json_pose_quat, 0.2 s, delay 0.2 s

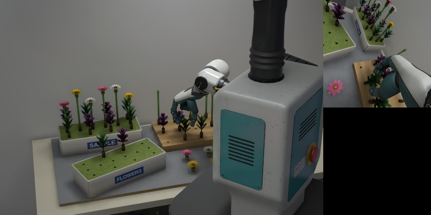R 491 -463 110, 0 0 -100, 100 8 0, 36, tips 15 19 125, 24 70 126, 6 70 125, -10 40 66, -21 39 60. Base. Camera -402 876 989, 53 -72 -46, -81 -58 -2
{"arm": {"position": [0.491, -0.463, 0.110], "rotation": [0.000, -0.677, -0.736, 0.001], "gripper": 0.036, "thumb": [0.015, 0.019, 0.125], "index": [0.024, 0.070, 0.126], "middle": [0.006, 0.070, 0.125], "ring": [-0.010, 0.040, 0.066], "little": [-0.021, 0.039, 0.060]}, "base": [0.000, 0.000, 0.000]}

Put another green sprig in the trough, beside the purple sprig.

{"arm": {"position": [0.491, -0.462, 0.138], "gripper": 0.017, "thumb": [0.016, 0.032, 0.123], "index": [0.023, 0.062, 0.124], "middle": [0.006, 0.064, 0.124], "ring": [-0.010, 0.040, 0.061], "little": [-0.021, 0.039, 0.057]}}
